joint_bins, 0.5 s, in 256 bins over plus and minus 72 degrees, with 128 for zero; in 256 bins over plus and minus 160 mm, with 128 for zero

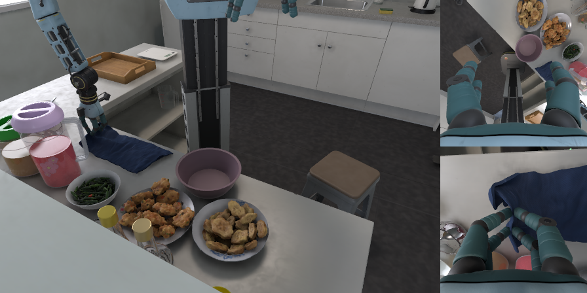R joints 37 93 -121 107 29 -24 15, 76 -484 54, -10 -10 -99, 70 70 -14, 0, tips 18 -9 131, 19 7 131, -19 3 131, -19 -12 131. L joints 114 8 -95 67 -67 98 -30, 495 -5 535, 0 0 -100, 0 -100 0, 112, tips 19 66 131, 19 -66 131, -19 -66 131, -19 66 131. Torso joints 903. Camera 1120 -270 678, -77 21 -60, 27 96 -1

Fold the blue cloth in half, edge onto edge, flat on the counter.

116 119 131 113 74 148 184 0 128 128 128 128 128 128 128 128 128 128 128 128 128 128 128 128 128 128 128 255 128 128 128 128 128 128 128 128 128 128 128 128 128
